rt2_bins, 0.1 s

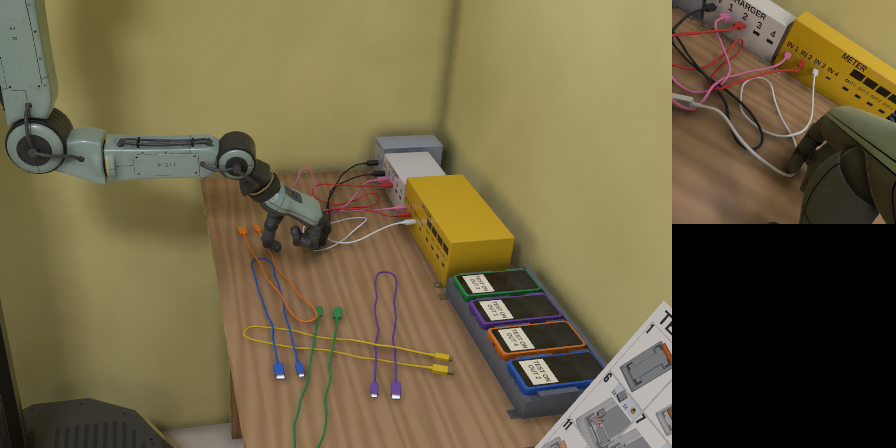R 539 -6 8, -1 11 -99, 100 -7 -2, 37, tips 19 17 138, 20 95 139, 8 52 89, -14 48 79. Base. Camera 269 -1333 830, 22 84 -49, 97 -23 5

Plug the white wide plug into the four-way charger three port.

0 128 128 130 128 128 128 145 128 128 128 128 129 128 128 128 128 128 128 128 128 128 128
